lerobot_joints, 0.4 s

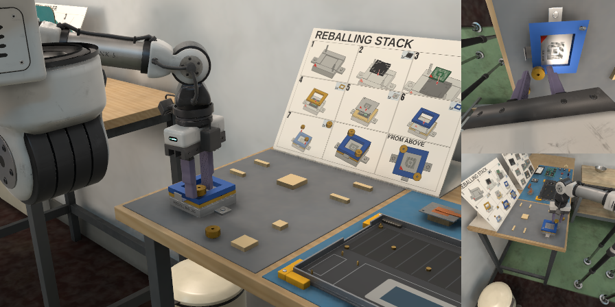R joints -110 104 94 128 -99 -78 -137, 503 269 57, 0 0 -100, 87 50 0, 34. Torso joints 604. Base. Camera 189 -650 471, 36 87 -34, 92 -40 -5
{"j1.pos": -109.7, "j2.pos": 104.4, "j3.pos": 94.0, "j4.pos": 128.3, "j5.pos": -99.2, "j6.pos": -78.1, "j7.pos": -137.0, "grip.pos": 31, "t1.pos": 604.5, "forward.pos": 0.0, "left.pos": 0.0, "turn_left.pos": 0.0}

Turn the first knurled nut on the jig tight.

{"j1.pos": -109.8, "j2.pos": 105.9, "j3.pos": 94.7, "j4.pos": 128.3, "j5.pos": -100.0, "j6.pos": -76.6, "j7.pos": -166.8, "grip.pos": 0, "t1.pos": 604.2, "forward.pos": -0.1, "left.pos": 0.2, "turn_left.pos": 0.0}
